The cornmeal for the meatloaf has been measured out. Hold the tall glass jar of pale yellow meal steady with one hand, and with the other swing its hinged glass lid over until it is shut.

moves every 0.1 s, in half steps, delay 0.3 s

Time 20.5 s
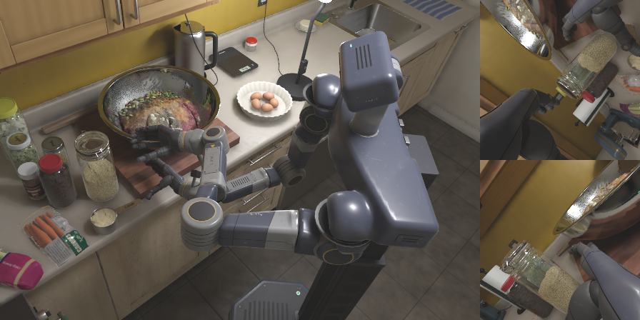C547 R443765467402507480480500598096t516464606i521630607m504630608r487631604l470624584e568764483 L446720453407509463531461413096t515512623i521394624m504394625r487393622l472396602e497691374

hold
hold
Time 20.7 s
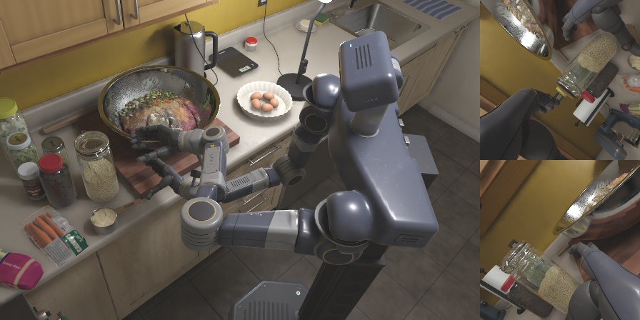C547 R443766467402507480480500598096t516464606i521630607m504630608r487631604l470624584e568764483 L446720453407509463531461413096t515512623i521394624m504394625r487393622l472396602e497691374

hold
hold
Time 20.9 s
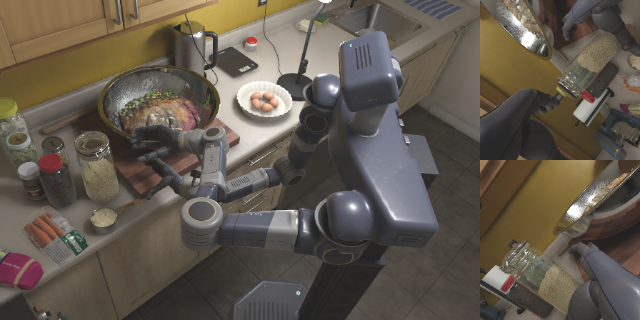C547 R443766467402507480480500598096t516464606i521630607m504630608r487631604l470624584e568764483 L446720453407509463531461413096t515512623i521394624m504394625r487393622l472396602e497691374

hold
hold
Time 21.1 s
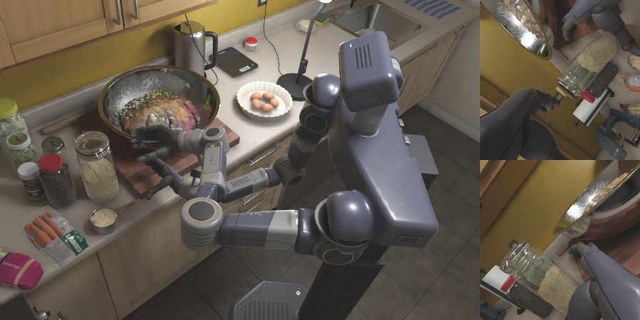C547 R443766467402507480480500598096t516464606i521630607m504630608r487631604l470624584e568764483 L446720453407509463531461413096t515512623i521394624m504394625r487393622l472396602e497691374

done
